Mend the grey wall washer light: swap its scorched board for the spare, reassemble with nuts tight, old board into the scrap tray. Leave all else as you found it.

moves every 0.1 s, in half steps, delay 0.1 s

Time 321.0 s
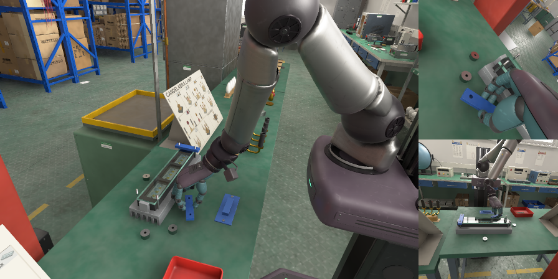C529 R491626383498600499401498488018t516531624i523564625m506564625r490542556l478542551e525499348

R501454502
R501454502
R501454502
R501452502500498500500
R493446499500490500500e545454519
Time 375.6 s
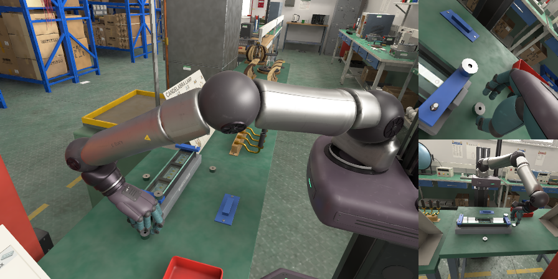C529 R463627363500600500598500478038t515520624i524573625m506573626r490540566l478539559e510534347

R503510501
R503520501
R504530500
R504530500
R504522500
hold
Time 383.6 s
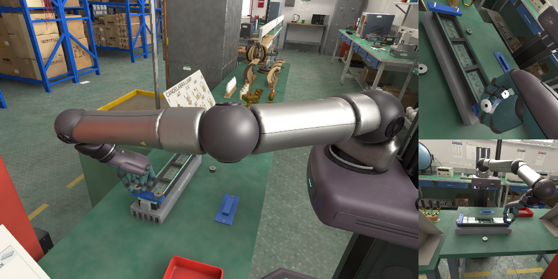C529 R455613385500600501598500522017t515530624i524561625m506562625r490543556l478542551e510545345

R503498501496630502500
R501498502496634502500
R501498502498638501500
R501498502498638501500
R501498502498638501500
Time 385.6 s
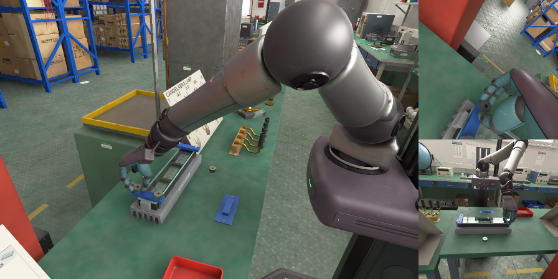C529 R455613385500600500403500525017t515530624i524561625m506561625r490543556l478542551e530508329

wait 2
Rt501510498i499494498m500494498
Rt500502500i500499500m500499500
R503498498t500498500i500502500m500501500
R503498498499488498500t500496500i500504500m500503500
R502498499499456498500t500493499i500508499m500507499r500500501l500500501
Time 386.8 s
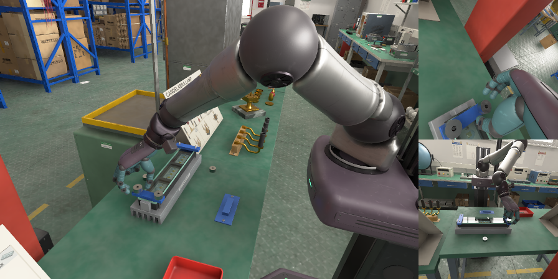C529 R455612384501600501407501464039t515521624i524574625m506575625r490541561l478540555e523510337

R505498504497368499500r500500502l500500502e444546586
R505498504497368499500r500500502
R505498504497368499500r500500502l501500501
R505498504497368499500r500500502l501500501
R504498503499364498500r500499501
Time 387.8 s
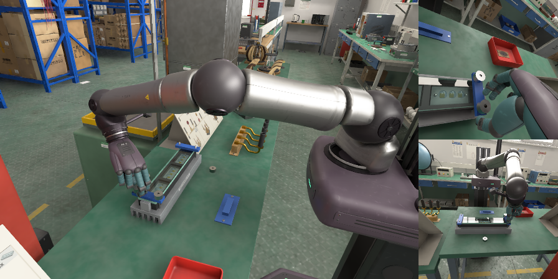C529 R455612385499600500571500430038t515520624i524573625m506573626r490540566l478539560e507533362

R502498499502362499500
R502498499502360499500
R502498499502360499500
R503498501502360499500
R503496501502360499500e561490366
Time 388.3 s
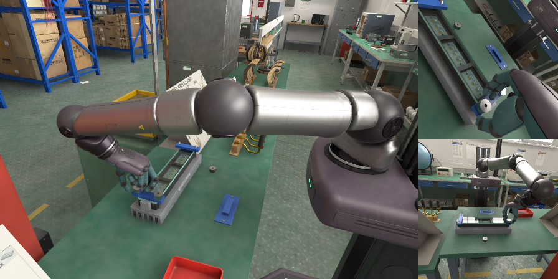C529 R455613384499600499597501525038t515520624i524573625m506573626r490540566l478539560e509538349

R503496501502358499500e575504355
R503496501502358499500e588510358
R504496503503360501500e592502373
R504496503504360503500
R504496503502360503500
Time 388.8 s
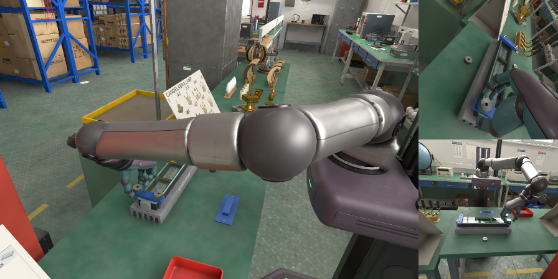C529 R455613384501600498528501596038t515520624i524573625m506573626r490540566l478539560e524537321

R504496503502360503500
R505498504502362503500
R505496502503398505500
R505494502503442505500
hold
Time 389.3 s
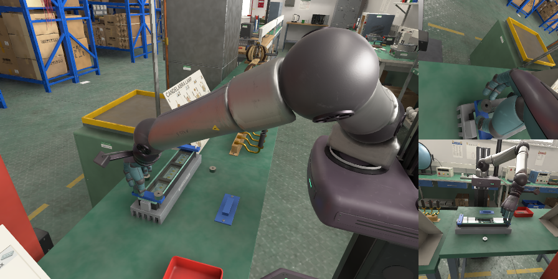C529 R455613385501600500440501580038t515520624i524573625m506573626r490540566l478539560e534515320

hold
hold
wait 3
R502498504
hold
hold
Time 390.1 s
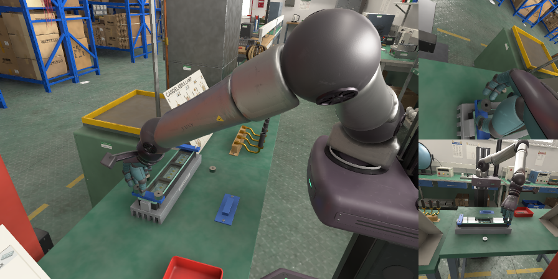C529 R455613384500600500436500577038t515520624i524573625m506573626r490540566l478539560e534510322

hold
Rt500505500i500496500m500495500
hold
R501498502500502500500i500496500m500494500
Rt500504500i500496500m500494500
Ri500496500m500495500
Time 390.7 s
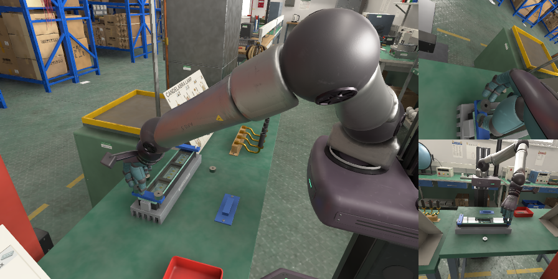C529 R455613385500600500436500577029t515525624i524570625m506568626r490540566l478539560e534511323

R503498501500502500500t500504500i500496500m500494500
Rt500504500i500496500m500494500
R504498503498510501500t500501500i500496500m500494500
R504500503498544501500t500499500i500496500m500500499
R503500501500582500500i500495500
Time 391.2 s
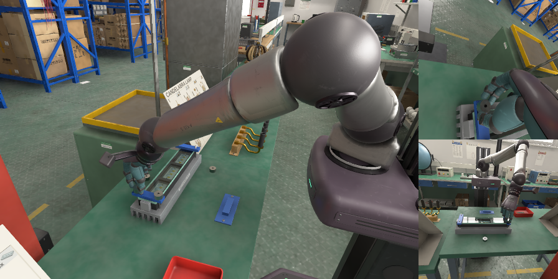C529 R455612385500600500438500578020t515528625i524564625m506562627r490540566l478539560e534512322

R502500499500612500500t500505499i499499500m500496499e485640451
R501498497502626499500t501513497i499497499m500492498r500500498l501501498
R503498501502630499500t501517495i498494497m500489496r500500497
R505498502502630499500t502517495i499492497m500488495l501500497
R504498503502628499500r500500497l501500497
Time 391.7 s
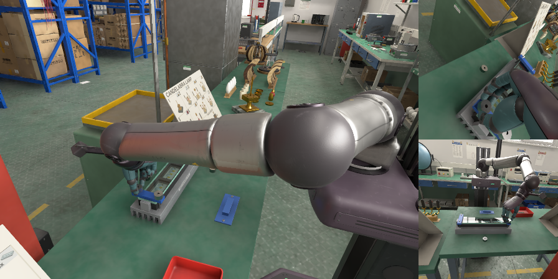C529 R455613385500600499508501600017t515529624i524561625m506562626r490540565l479539558e529536315

R504498503500626500500i499493498m499488495r500500497
R503498501500626500500r500500497l500500498
R503498501498624501500r500500497l500500498
R504498503497624499500
R504498503496624500500r500501497l500501498
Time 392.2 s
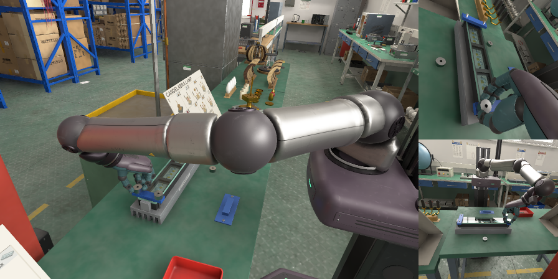C529 R455613385499600502585500552017t516530624i524561625m506561626r490540561l479539555e514544335

R502498503496628500500e464482621
R502496503497630502500e473462609
R501496502496634502500t500517495i499494498r500501498l500501498
R501496502498634501500
R501496502498636501500
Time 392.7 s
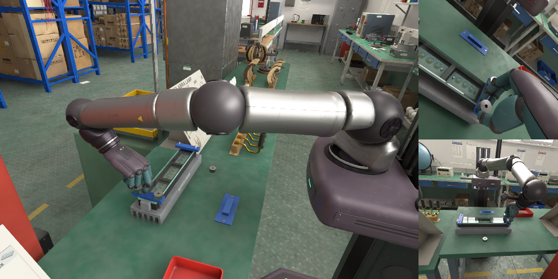C529 R455613385500600501593500463016t516529624i524561625m506561626r490541558l478541552e506540358

R501498502498636501500r500502499l500501499
R501496502497638504500
R501496502499636503500
R502496504499634503500
R502498503499630503500
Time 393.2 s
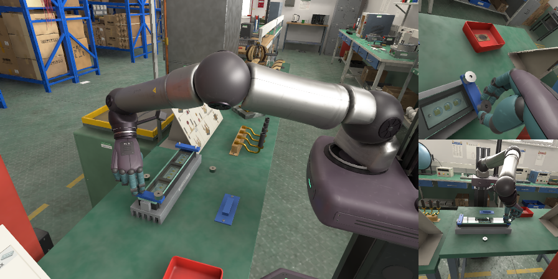C529 R455613384501600501519500402016t515529624i524561625m506561626r490543556l478542550e508527359

R502498503499626503500
R502498503501622502500
R502498503500620500500
R502498504500620500500
R504498503500620500500
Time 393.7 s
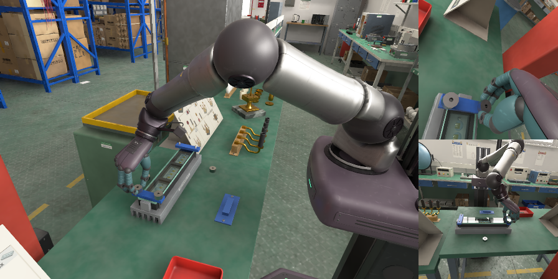C529 R455613384500600500432500426016t515529624i524561625m506561626r490543556l478542550e516514349

R504498503503622501500e557474413
R504498503503622501500
R504498503503620501500e555484426
R504496503501586502500
R504496503501548502500
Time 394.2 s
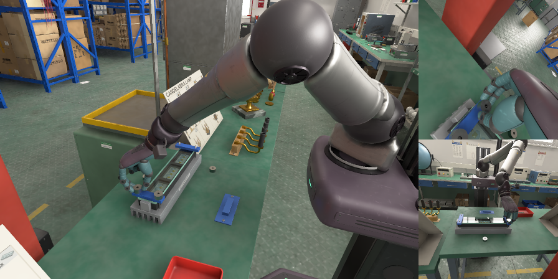C529 R455613385501600499400501507016t515529624i524561625m506561626r490543556l478542550e527508333

Rt501516495i499494498m500488494r499500500
hold
hold
hold
Rt500509498i499497499m499493497
R503496501502496499500t500501500i500499500m500499500
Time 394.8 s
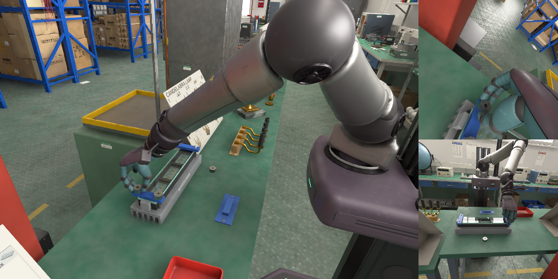C529 R455613385500600499404500529017t516530624i524561625m506561626r490543556l478542550e530507330

Rt500498500i500502500m500502500
R503496501500488500500t500496500i500504500m500504500
R503496501499456498500t500491500i500509500m500511499r500499502l500499501
R501498502499418498500t499491500i499510500m500512499r500499504l500499503e462516539
R499498503500390500500t499495500i499507500m500508499l501498506
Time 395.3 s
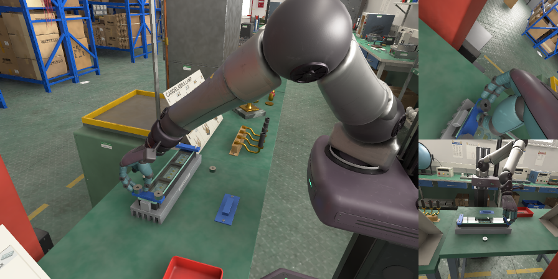C529 R455612385501600500401501515030t516523624i524568625m506569626r490542557l478541551e530507331

R501498502499378503500m500502500r500499506l501499504
R503496501499376503500m500499500e443528582
R504498503498378501500r500500503l501499503
R504498503497380499500r500500502
R505498502497380499500r500500502l501499503
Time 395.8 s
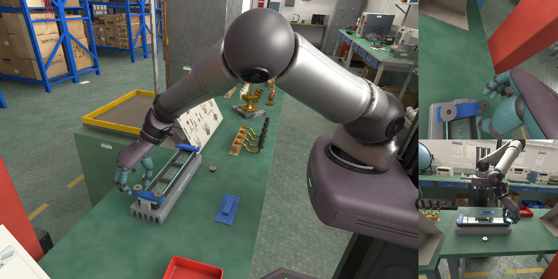C529 R455612385500600501425501434038t515520624i523573625m506574625r490541563l479539557e519512345

R505498502497378499500l500500502
R505498502499378498500r500500501e462562555
R504500503499376498500r500499501
R504500503499372498500
R504498503499370498500
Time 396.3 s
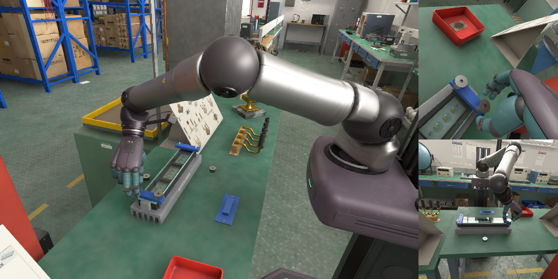C529 R455612384500600501505501400038t515520624i523573625m506574625r490540566l478539559e510522358

R504498503499370498500
R504498503500370500500
R503500501500370500500
R503500501499370498500
R502498499501370497500
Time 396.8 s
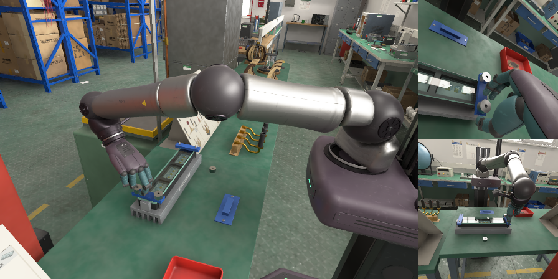C529 R455612385499600500585501448038t515520624i523573625m506574625r490540566l478539559e506535361

R503498501502370499500
R502498499500368500500
R503498501500368500500
R503496501502368499500
R503496501502368499500e570496365
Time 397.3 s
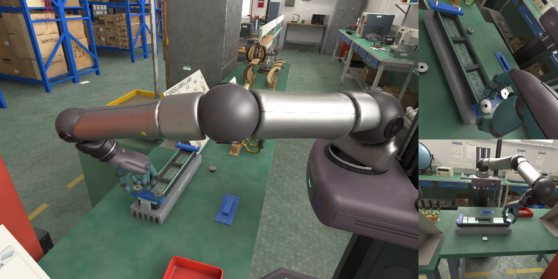C529 R455613385499600499591501540038t515520624i523573625m506574625r490540566l478539559e510538345

R504498500502368499500e580506364
R503496501503368501500
R504496503501368502500e584474401
R504496503502368503500e581466419
R504498503502368503500
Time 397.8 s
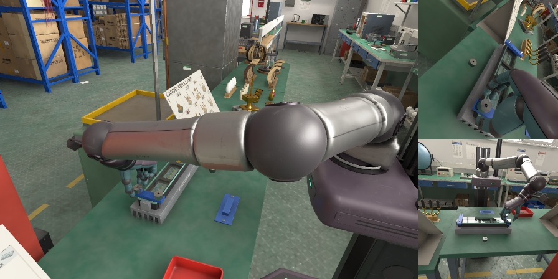C529 R455613384501600498518501598038t515520624i523573625m506574625r490540566l478539559e526535319

R504498503502370503500
R505498504502378503500
R506498503502414503500
R505496502503454505500
hold
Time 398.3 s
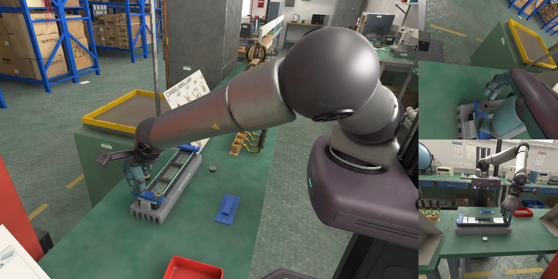C529 R455613385501600500439501579038t515520624i523573625m506574625r490540566l478539559e534515320

hold
hold
hold
Rt500505500i500495500m500495500
R504500503
Rt500505500m500495500
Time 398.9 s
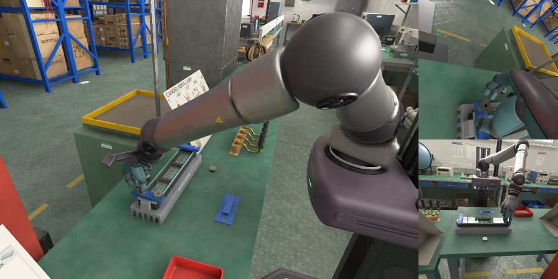C529 R455613385500600500436500577037t515521624i523572625m506573625r490540566l478539559e534511322

R504498503500502500500t500504500i500495500m500495500
Rt500504500i500495500m500495500
R501498502498502501500t500504500i500495500m500495500
R503498501498502501500t500504500i500495500m500494500
R503500501497510499500t500502500i500495500m500495500
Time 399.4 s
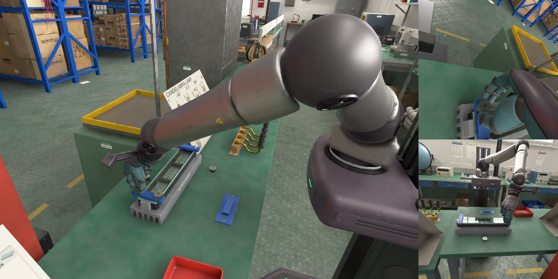C529 R455613385500600500437500577022t515528624i523564625m506564626r490540566l478539559e534512321

R504500503499544498500t500501500i500499500m500499500
R503500501499584498500t501507498i500497499m500497498r500500499
R502500499502614499500t501514496i499494498m500494497r500500497l501500497
R502498499503628501500t503519494i499491497m500492496
R501498502503630501500t504517495r500500497
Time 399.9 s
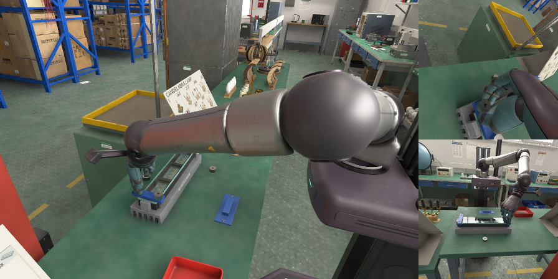C529 R455613385500600498471502596018t514529624i524563626m506562625r490540565l479539559e534528313

R501496502503630501500t505517495i498490497m499491496r500500497l501500497
R502496503500628500500
R502496503500626500500r500500497
R500496504499624498500m500492497r500501497l500500498
R500496504499624498500
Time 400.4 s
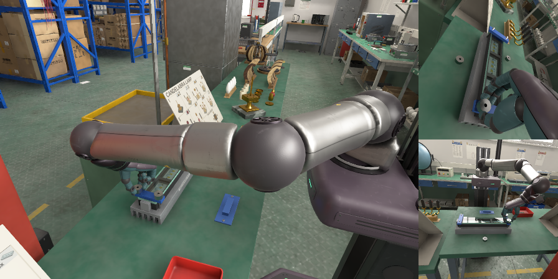C529 R455613384499600500561501579017t513530624i524562626m506561625r490540561l479539555e520543325

R501496506497624499500
R503496505498624501500t506517495r500501498l500501498e448492625
R503496505498626501500e460478618
R503496505498630501500e474462606
R502496508498632501500r500501499l500501499
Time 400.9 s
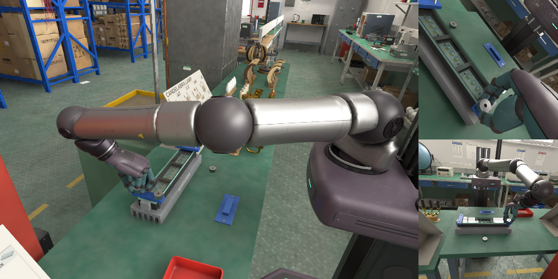C529 R455613384499600501600500501017t514530624i524562626m506560625r490541557l479540552e508543350

R504496507498636501500
R504496507498638501500
R504496507498638501500r499501499l500501500
R504496507498638501500
R506496506498638501500
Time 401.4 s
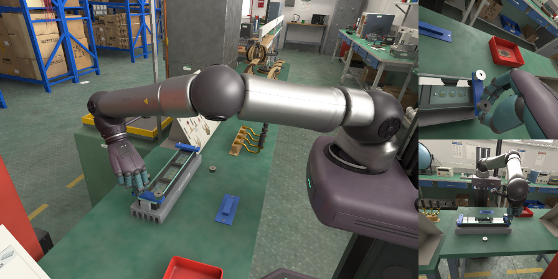C529 R455613384500600501556501417017t514530624i524562625m506561625r490542556l478541551e507533360

R505496504498634501500
R505496504498630501500
R506496503500626500500
R506496503500624500500t507518495
R506496503501624502500
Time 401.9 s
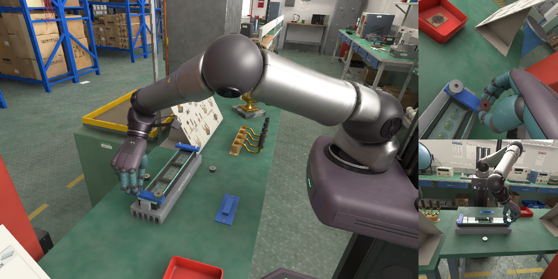C529 R455613385501600500464500407017t514530624i524562626m506561625r490543556l478542551e512520354

R505498502501622502500e549460423
R505498502501622502500
R505498502500624500500
R506498499500626500500e561478416
R504498500500622500500
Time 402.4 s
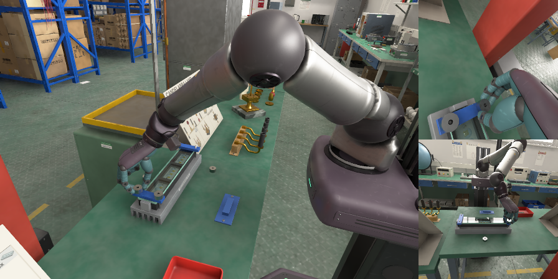C529 R455613385501600500404501470017t515530624i524562626m506560625r490543556l478542551e522511339

R503496498501588502500
R503496498502548503500
hold
hold
R502496499500502500500
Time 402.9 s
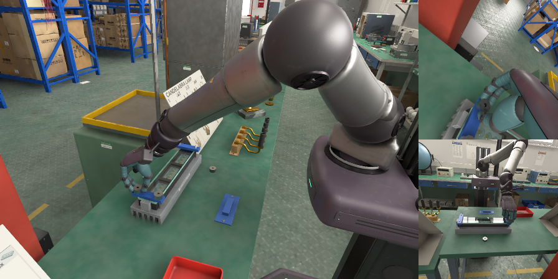C529 R455613385500600499404500526017t516530624i524563626m506560625r490543556l478542551e530508329

hold
Rt504518494i498489496m500494497
hold
Rt502510498i499494498m500496499
Rt500501500i500499500m500499500
R502496499500498500500t500498500i500502500m500502500
R502496499t501496500i500504500m500504500
R502496499500480500500t501491499i500509499m500511499r500499502l500499501e493506504
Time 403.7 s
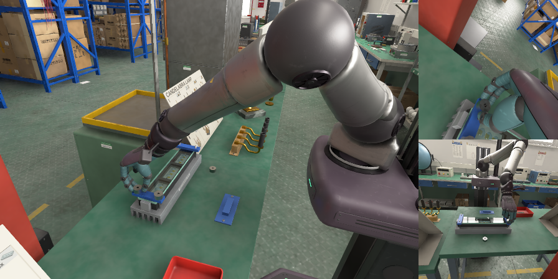C529 R455613385500600499404500528019t515528625i524564626m506562626r490543556l478542551e530508329

R503496501500442500500t500490499i500509499m500513499r500499504l501498503
R502496504500406500500t499495500i500506500m500509500l501498506
R502496504501382502500m500503500r500499506l500500504e444520572
R502496504499372503500m500499500l500500503
R504496503498370501500r500501503l500500502
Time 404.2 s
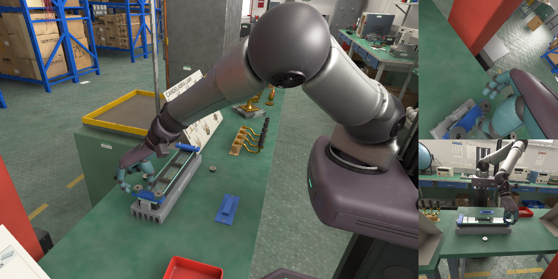C529 R455613384501600500401501483040t515519624i524573625m506575625r490541561l478540556e524510336

R505496504498370501500m500499500r500500502e443540587
R505498504497370499500r500500502l501500502
R505498504497370499500r500499502
R505498504497370499500
R505498504500368500500l500499501
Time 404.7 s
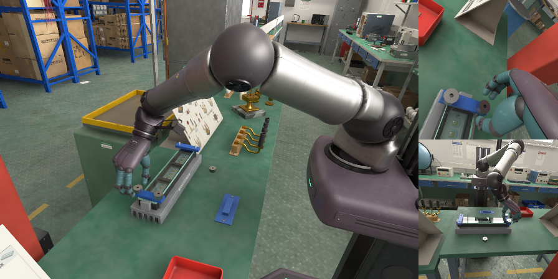C529 R455613384500600501457501410038t515520624i524573626m506573625r490541565l479540559e513518352

R505498504500364500500
R504498503499362498500
R504498503499360498500
R504500503499360498500
R503500501499362498500e495548491
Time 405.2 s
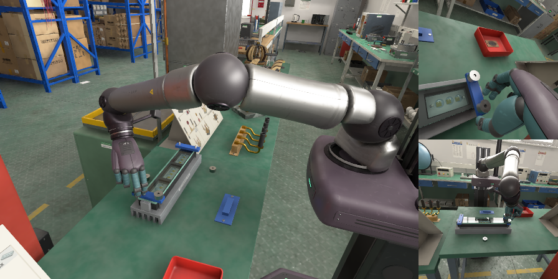C529 R455612385500600501553501415038t515520624i524573626m506573625r490540566l478539560e507531361

R503498501500362500500
R501498502500362500500
R503498501502360499500
R502498499502360499500
R502498499502360499500e552492371
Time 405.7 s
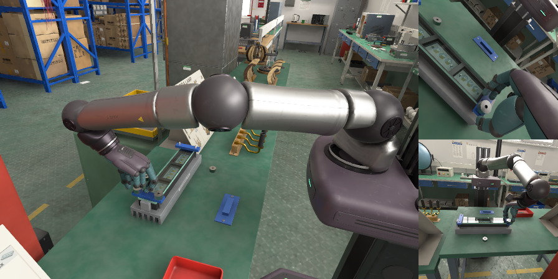C529 R455613385499600500600501502038t515520624i524573626m506573625r490540566l478539560e508538353

R503496501502358499500e568504355
R503496501503358501500e582510352
R504496503503358501500e591506363
R504494503502360503500
R502496503502360503500
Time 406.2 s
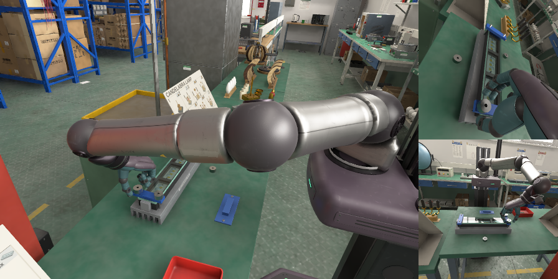C529 R455613384500600498549501587038t515520624i524573626m506573625r490540566l478539560e522537324

R504496503502360503500
R504498503502360503500
R505498502502374503500
R505496502503416505500
R505496502503458505500
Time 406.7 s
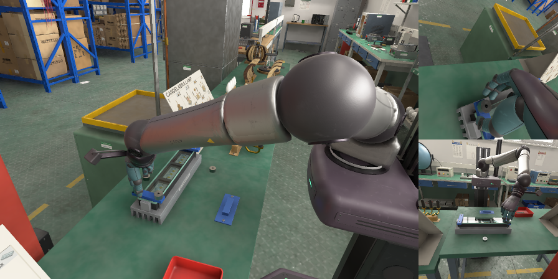C529 R455613385502600498451503587038t515520624i524573626m506573625r490540566l478539560e533517319

hold
hold
hold
Rt500503500i500497500m500498500
R503498501t500505500i500494500m500495500
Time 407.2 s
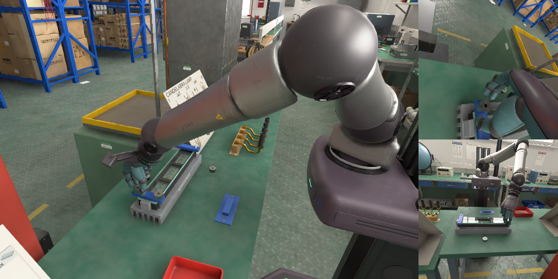C529 R455613385500600500436500577038t515520624i524573626m506573625r490540566l478539560e533510323

R503498501500502500500t500505500
Rt500505500i500494500m500495500
R503498501500502500500t500504500i500494500m500495500
Rt500504500i500494500
R501498502500502500500t500505500i500494500m500495500
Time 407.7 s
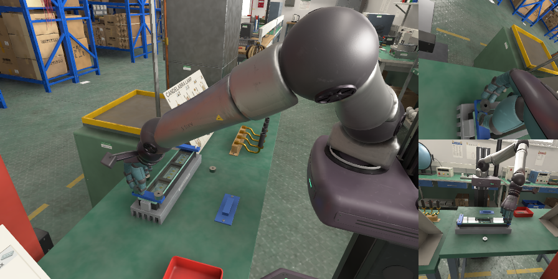C529 R455613385500600500437500577023t515527625i524564626m506566625r490540566l478539560e534510323

R501498502500510500500t500505500i500499500m500495500
R503500501500544500500t500500499m500495500
R503500501500582500500t500505499i499495499m500499500
R502498499500612500500t501512497i499492498m500498499r500500498l501500498
R502498499503628501500t502518495i498489497m500495497r500500497
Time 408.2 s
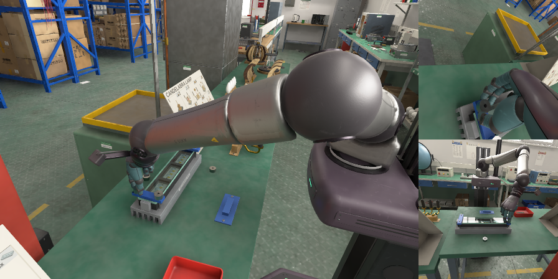C529 R455613385500600499462501593019t514528624i524562626m506562626r490540566l478539560e534520316

R503498501503632501500t504519494m499492496l501501497
R504498503502630499500i498489496m499491496r500500497l501501497
R504498503500628500500r500500497
R504498503499626498500i498488496l500500498
R504496503499626498500r500500497l500500498
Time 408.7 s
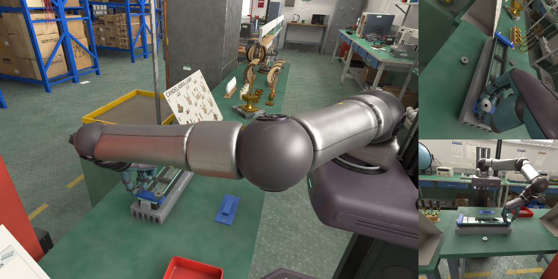C529 R455613384499600500553500585016t514530624i525561626m506562625r490540561l479540555e523541321

R502496503499626498500
R502496503497626499500r500501497l500501498
R505496504497626499500
R505496504498628501500e460482618
R503496505498632501500t504518495r500501498l500501498e472460611
